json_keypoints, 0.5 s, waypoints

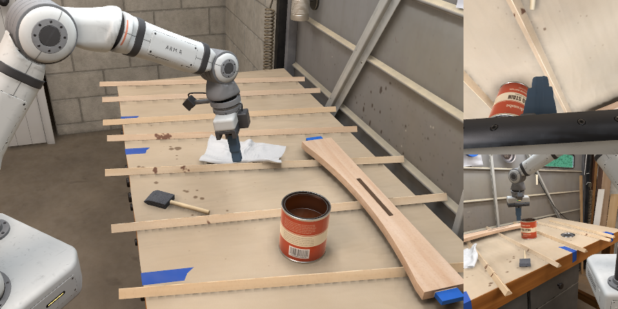R 349 544 1094, 17 6 -98, -35 94 0, 0. Camera 841 -308 1660, -44 75 -50, 86 51 0
{"arm": {"points": [328.2, 536.5, 1211.6, 352.7, 534.6, 1093.7, 345.7, 553.4, 1093.7]}}

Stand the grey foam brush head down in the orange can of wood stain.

{"arm": {"points": [254.4, 510.7, 1146.0, 247.0, 480.8, 1026.5, 235.8, 537.8, 1027.0]}}
